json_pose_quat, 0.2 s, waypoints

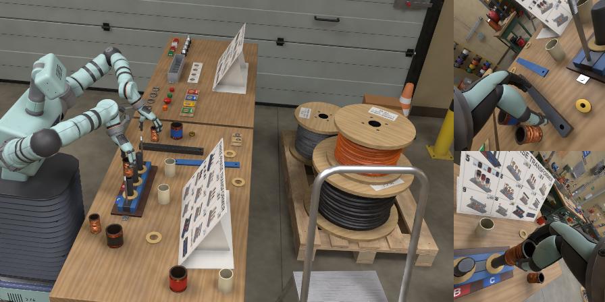R 521 -181 1021, 0 -1 -100, 71 -71 0, 33, tips 12 15 104, 18 60 105, 3 60 105. L 525 179 933, 0 0 -100, -98 17 0, 65, tips 13 0 105, 18 -78 106, 3 -78 105. Base. Camera 928 -1558 2085, -3 82 -58, 100 7 6
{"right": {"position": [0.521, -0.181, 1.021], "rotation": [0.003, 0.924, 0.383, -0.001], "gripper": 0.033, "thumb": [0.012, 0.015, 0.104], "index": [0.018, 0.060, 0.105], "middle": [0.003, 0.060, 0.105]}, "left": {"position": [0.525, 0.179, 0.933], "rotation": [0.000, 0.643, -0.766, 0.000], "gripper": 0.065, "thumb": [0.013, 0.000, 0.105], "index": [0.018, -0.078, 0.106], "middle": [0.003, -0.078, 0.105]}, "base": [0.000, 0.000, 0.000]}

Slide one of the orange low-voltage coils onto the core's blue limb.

{"right": {"rotation": [0.003, 0.924, 0.382, 0.000], "gripper": 0.018, "thumb": [0.013, 0.028, 0.102], "index": [0.017, 0.052, 0.103], "middle": [0.003, 0.056, 0.104]}, "left": {"position": [0.526, 0.228, 0.925], "rotation": [0.001, 0.626, -0.780, 0.001]}}
